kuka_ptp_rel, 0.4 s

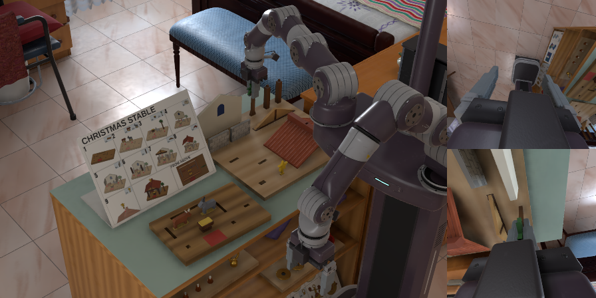R joints 109 83 -11 65 0 43 -107, -114 -695 112, -1 -1 -100, -4 -100 1, 11. L joints -5 43 -3 96 0 44 5, 509 144 294, 0 0 -100, 0 -100 0, 94. Torso joints 829. Base. Camera 1380 829 1523, -52 -59 -62, -75 66 0

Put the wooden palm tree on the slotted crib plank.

R: PTP_REL {A1 -0.08, A2 -6.04, A3 -0.11, A4 4.50, A5 0.01, A6 1.63, A7 0.07}
R: GRIP(0.0)
L: PTP_REL {A1 0.04, A2 0.00, A3 0.01, A4 0.01, A5 0.02, A6 -0.02, A7 -0.05}
